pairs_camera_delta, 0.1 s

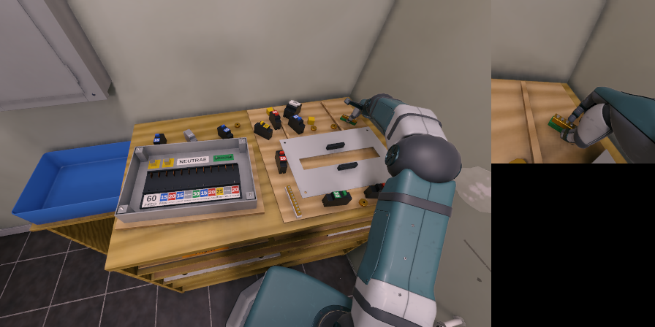R 463 -202 866, -14 35 93, 63 -69 36, 7, tips 15 31 124, 15 63 125, 6 44 74. Base. Head 29 53. Camera 597, 0 -61 -79

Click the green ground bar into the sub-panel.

position x=+0 y=+0 z=+1 rotation rx=-0.4 ry=-0.1 rz=-0.7 grip=-7 thumb thumb_x=+0 thumb_y=+5 thumb_z=+0 index index_x=+1 index_y=-5 index_z=+0 middle middle_x=+0 middle_y=+0 middle_z=+1 | base forward=+0 left=+0 turn_left=+0.0
